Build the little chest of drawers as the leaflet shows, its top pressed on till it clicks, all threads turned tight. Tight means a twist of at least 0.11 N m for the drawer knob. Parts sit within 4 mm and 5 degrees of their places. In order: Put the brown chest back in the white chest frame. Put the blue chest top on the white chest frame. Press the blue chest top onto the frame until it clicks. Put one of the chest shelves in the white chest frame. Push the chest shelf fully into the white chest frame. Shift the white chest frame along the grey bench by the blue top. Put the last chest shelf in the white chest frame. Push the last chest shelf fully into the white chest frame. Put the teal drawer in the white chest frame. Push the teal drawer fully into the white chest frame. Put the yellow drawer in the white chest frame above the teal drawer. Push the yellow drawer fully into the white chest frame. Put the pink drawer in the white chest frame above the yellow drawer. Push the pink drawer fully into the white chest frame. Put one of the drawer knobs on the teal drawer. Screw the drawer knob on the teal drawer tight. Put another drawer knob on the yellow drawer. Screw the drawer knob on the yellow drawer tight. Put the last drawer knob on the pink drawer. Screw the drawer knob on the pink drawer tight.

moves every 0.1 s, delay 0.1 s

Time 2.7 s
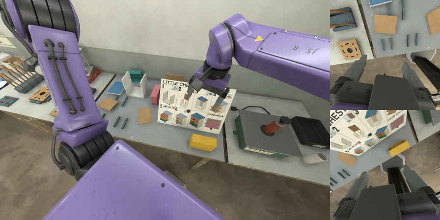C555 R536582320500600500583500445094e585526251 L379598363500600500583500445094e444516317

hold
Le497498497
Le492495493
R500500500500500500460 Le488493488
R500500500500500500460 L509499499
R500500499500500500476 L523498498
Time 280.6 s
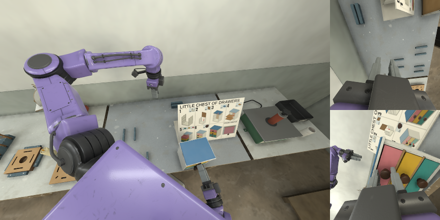C555 R546657276477500597553584513031e572618149 L487614358500600500480500402024e409554327

hold
hold
R500500500494500524485
R500500500489500548500
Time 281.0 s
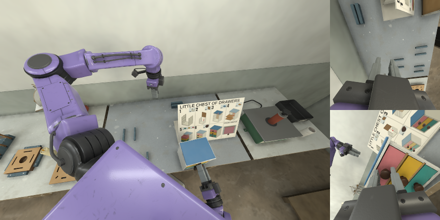C555 R546657276477499597560579515031e571618149 L487614358500600500480500402024e409554327

R500499500484500568500e527496507
R500500500483500574500
R500500500483500575500
R500500500483500575500
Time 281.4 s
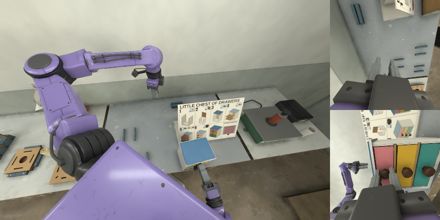C555 R546657276477500597502600501024e578617151 L487614358500600500479500402024e409554327

R500500500483499575500
R500500500483499575500
R500500500483499575500
R500500500483499575500
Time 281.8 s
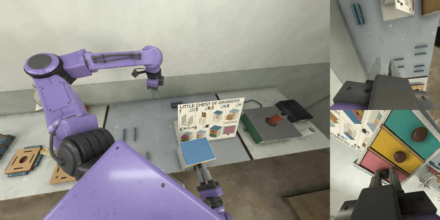C555 R546657276477499597426565483024e586616154 L487614358500600500479500402024e409554327

R500500500483499575500
R500500500483499575500
R499500500483499575500e512497507
R499499500483499575500e506499504
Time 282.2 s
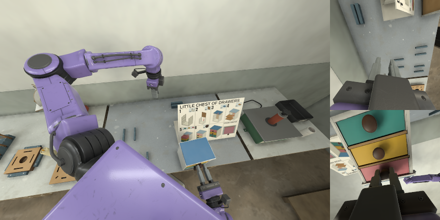C555 R546657276477499597404483478024e593615158 L487614358500600500480500402024e409554327

R499499500483499575500e502499501
R499499500483499575500e502500501
R499499500483499576500e501500501
R499500500483499576500e501500500
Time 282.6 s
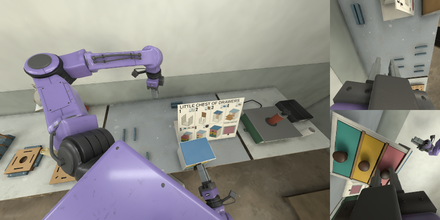C555 R546657276477500597452413489024e594615159 L487614358500600500480500402024e409554327

R500500500483500576500e499500500
R500500500483500575500e500500500
R500499500483500575500e501500501
R500499500484500572500e500500499
